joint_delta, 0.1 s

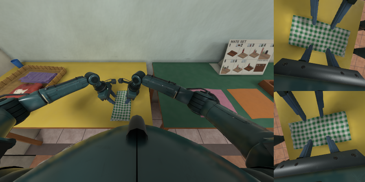R joints 56 9 -73 74 67 -70 -32, 476 68 65, 0 38 -93, 100 -1 0, 47. L joints 55 44 -73 90 82 -66 -51, 473 157 64, 1 -38 -92, -100 1 -1, 45. Torso joints 445. Base. Head 0 50. Camera 106 0 588, 64 0 -77, 0 -100 0

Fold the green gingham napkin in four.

R491499497491496510493500 L493491497485495509494500 B500500500 E500499
